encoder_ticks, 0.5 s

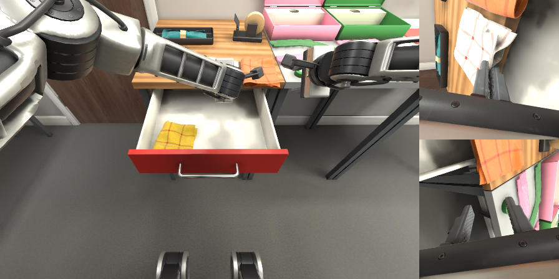R joints 107 52 -124 106 -138 46 -9, 581 -251 857, 74 1 -67, 67 1 74, 51. L joints 96 -5 -127 70 -138 55 19, 635 -38 818, 84 1 -55, -55 -1 -84, 4. Torso joints 306. Base. Head 0 52. Camera 115 0 1172, 62 0 -79, 0 -100 0
3265,2638,634,3259,475,2566,1948,51,3143,1990,602,2841,482,2678,2261,4,306,0,0,2048,2048,2640

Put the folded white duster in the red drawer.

3265,2638,634,3259,475,2566,1948,51,3210,2023,629,2895,610,2676,2178,3,306,0,0,2048,2048,2640
